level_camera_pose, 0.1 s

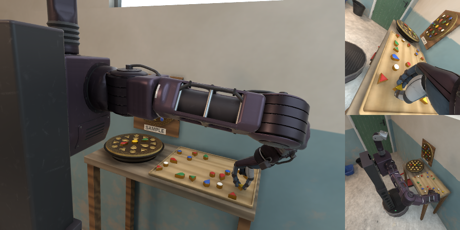R 256 386 627, 0 100 0, -65 0 76, 11, tips 13 26 104, 20 50 106, 5 51 105, -8 34 53, -18 33 48. Base. Camera 422, 2 25 97, 100 -7 0
R564597407500600500435500576011t500500500i500500500m500500500r500500500l500500500 B500500500

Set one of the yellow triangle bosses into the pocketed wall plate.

R555593411500600500429500571000t500504499i500498499m500499499r499501499l500500499
